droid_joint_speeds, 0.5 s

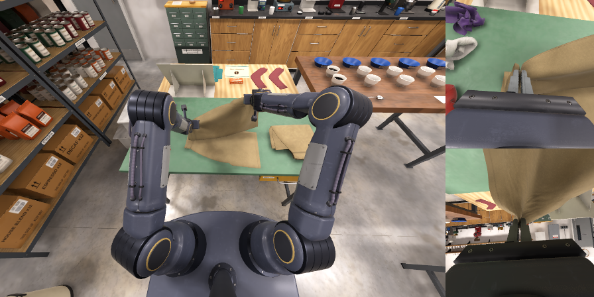R joints -5 47 3 80 -109 19 -85, 744 -159 1080, 85 1 -53, -1 100 0, 4. L joints -21 58 -31 91 -10 -12 16, 682 183 943, 74 -1 -67, -1 -100 0, 5. Torso joints 589. Base. Head 0 55. Camera 47 0 1592, 57 0 -82, 0 -100 0

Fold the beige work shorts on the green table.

[0.07, 0.05, 0.09, -0.02, -0.33, 0.05, 0.26, 1.00, 0.00, 0.02, -0.02, -0.14, 0.03, 0.02, 0.00, 0.98, 0.000, 0.000, 0.000, 0.000, 0.00, 0.00]
